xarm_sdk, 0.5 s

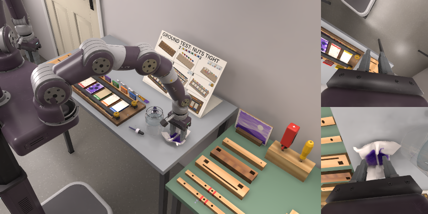R 493 -350 848, 0 0 -100, -7 100 0, 46. L 244 407 998, 1 -1 -100, -42 91 -1, 26. Base. Camera -209 -896 1828, 54 50 -68, 70 -72 2
right.set_servo_cartesian([492.8, -349.6, 847.7, -180.0, -0.1, -175.8])
right.set_gripper_position(412)
left.set_servo_cartesian([243.7, 407.3, 998.4, -179.4, 0.1, -155.0])
left.set_gripper_position(232)
base.move(0.0, 0.0, 0.0)

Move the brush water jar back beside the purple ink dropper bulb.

right.set_servo_cartesian([484.8, -313.5, 957.6, -180.1, -0.1, -178.7])
right.set_gripper_position(717)
left.set_servo_cartesian([243.5, 407.5, 998.3, -179.4, 0.1, -155.0])
base.move(0.0, 0.1, 0.0)
